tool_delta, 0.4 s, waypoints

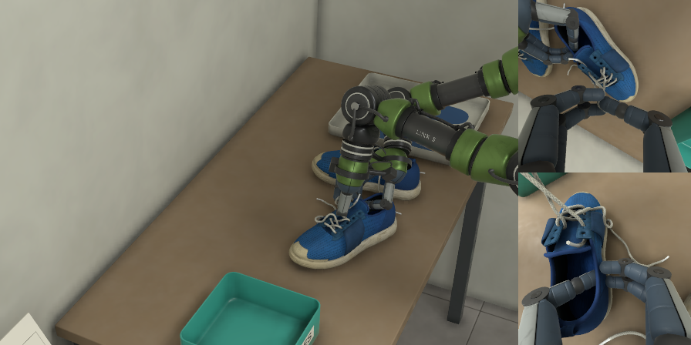R 202 1160 1465, -58 75 -33, -48 1 88, 1, tips 0 -13 126, 12 3 128, -12 7 130. L 155 1067 1364, -9 94 33, -18 31 -93, 0, tips 0 2 127, 12 -9 128, -12 -3 131. Base. Camera 1213, -1 59 81, 100 1 0

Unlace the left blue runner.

R495499504499500499499t500513492i500493495m500489494 L500495504500500500529t500525502i500482503m500482500 B500500500
